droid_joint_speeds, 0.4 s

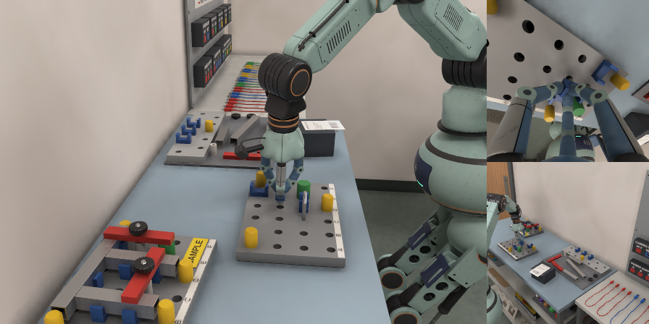R joints -42 44 73 -14 64 138, 446 365 926, 0 -17 -99, 1 -99 17, 5, tips 0 -17 146, 6 4 146, -7 4 146. Torso joints 277. Base. Camera 425 1221 1370, 11 -91 -41, -99 -12 0

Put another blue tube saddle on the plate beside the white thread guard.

[0.01, 0.04, -0.01, 0.01, -0.02, -0.01, 1.00, 0.000, 0.000, 0.000, 0.000, 0.000, 0.000, 0.000, 0.000, 0.000, 0.000, 0.000, 0.000, 0.000]
